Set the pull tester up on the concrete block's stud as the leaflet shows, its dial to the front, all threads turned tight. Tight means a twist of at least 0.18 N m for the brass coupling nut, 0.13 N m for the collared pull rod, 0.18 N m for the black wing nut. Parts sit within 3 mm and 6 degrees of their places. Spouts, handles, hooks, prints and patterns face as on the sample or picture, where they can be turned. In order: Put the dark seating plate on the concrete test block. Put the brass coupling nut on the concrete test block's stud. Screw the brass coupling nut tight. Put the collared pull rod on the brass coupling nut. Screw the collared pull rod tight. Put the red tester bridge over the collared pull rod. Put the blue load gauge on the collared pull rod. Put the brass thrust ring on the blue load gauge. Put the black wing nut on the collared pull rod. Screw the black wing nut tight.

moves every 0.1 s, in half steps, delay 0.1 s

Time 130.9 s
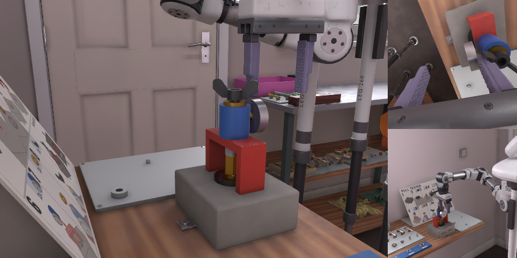C515 R530518373500600500407500464072e495476455

R449500483499472499500
R442500507499470499500e493510527
R445500529500472500500e497486548
R460500548499472501500e497486562
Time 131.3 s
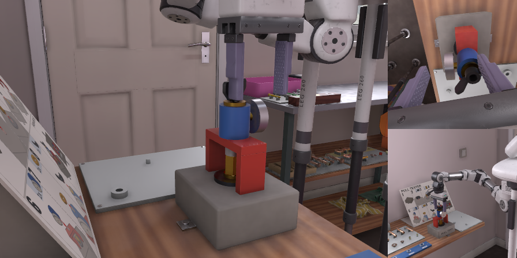C515 R521518369501600500416501445072e494478454

R480500559500472500500e495498564
R504502561500472500500
R524500550500472500500
R539500529501470501500
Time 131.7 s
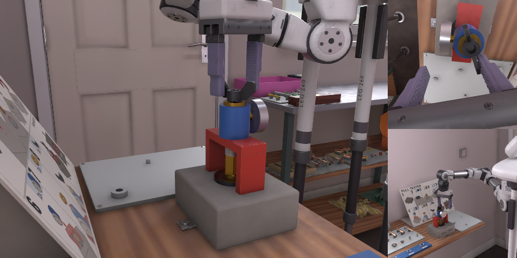C515 R516518380500600500430500429073e493477467

R547500507501470501500
R540500483501470499500
R523500463501472499500
R500502452500472500500
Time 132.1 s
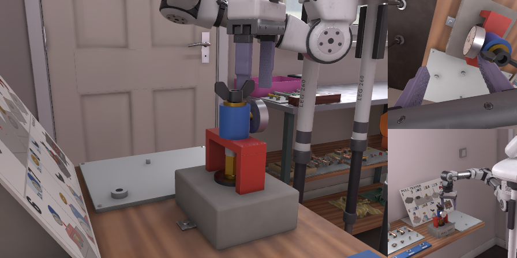C515 R524518383500600500447500415072e493478466

R479502453500472500500e504494465
R456500464499472499500e506482489
R441500480499472499500e503490503
R445500498500476500500
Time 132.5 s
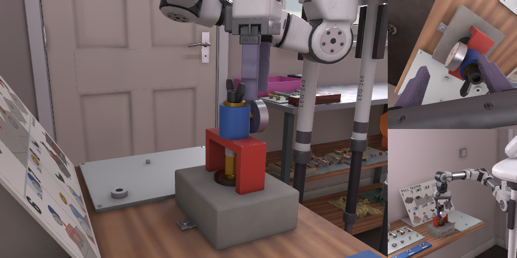C515 R521519374500600500465500406072e494477459

R458502508500482500500
R484500496499490501500
R504500479499496501500
R513500476
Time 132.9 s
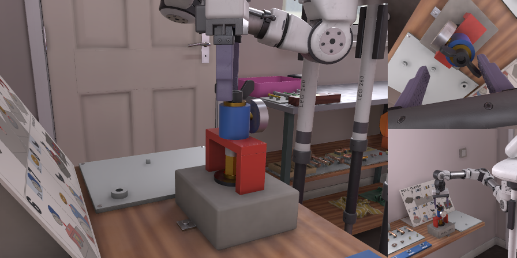C515 R512519374500600500479500402072e494478461

R509500483
hold
hold
hold
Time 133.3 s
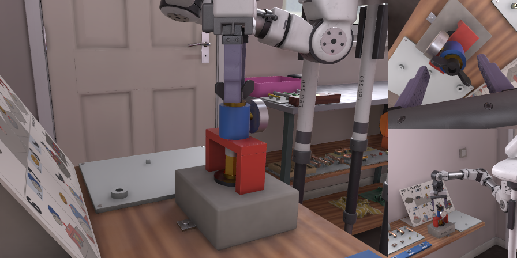C515 R514519370500600500479500402072e494477457

R500500500500500500460
R500500500500500500460
R500500500500500500460
hold
R500500500500500500460
R500500500500500500470
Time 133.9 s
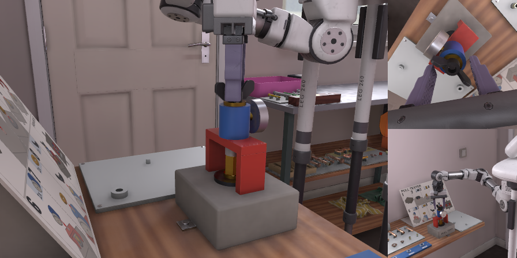C515 R514519370500600500479500402044e494477457

hold
hold
R500500500500522500500
R500500500500562500500
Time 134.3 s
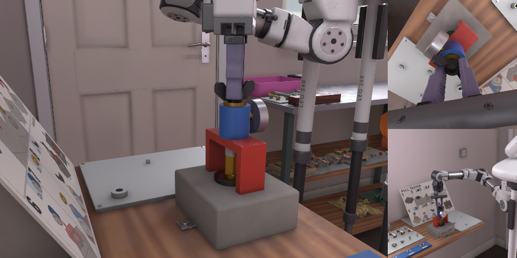C515 R514519370500600500479500402021e494477457

R500500500500590500490
R500500500500600500500
R500500500501600501500
R500500500501600501500
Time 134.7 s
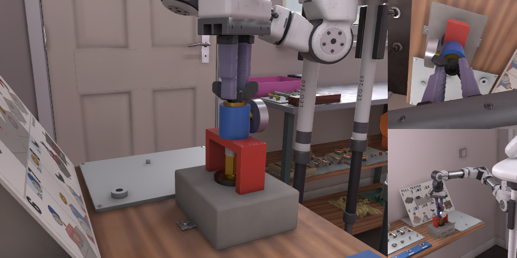C515 R514519370500600500430500429021e495473458

R500500500500594500500
R500500500500582500500e506482503
R500500500501568501500e497508497
R500500500501554501500
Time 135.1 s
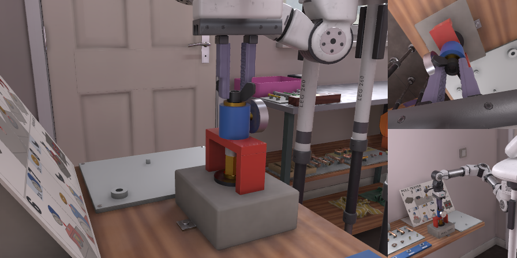C515 R514519370500600499401500487021e497467459

R500500500500540500500
R500500500500530500500
R500500500500522500500
hold
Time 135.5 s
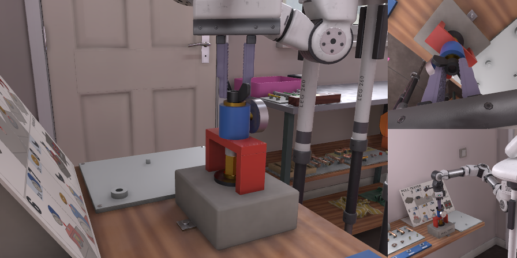C515 R514519370500600500402500518021e497468459

hold
hold
R500500500500502500539
hold
hold
